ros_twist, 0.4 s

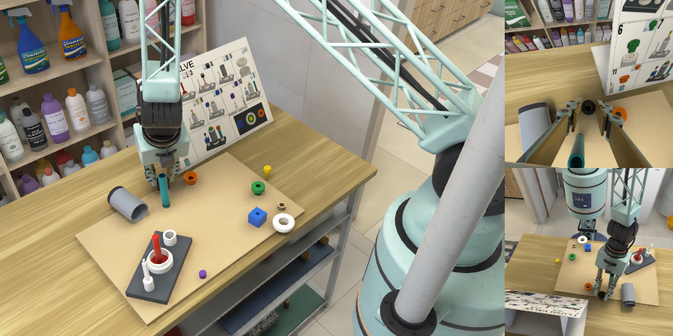R 727 207 60, 36 -13 -92, -34 -94 0, 35. Camera -122 676 946, 53 -52 -67, -68 -74 3

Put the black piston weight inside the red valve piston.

twist: {linear: {x: 0.000, y: 0.000, z: 0.013}, angular: {x: 0.00, y: 0.00, z: 0.00}}
gripper: {position: 0.001}
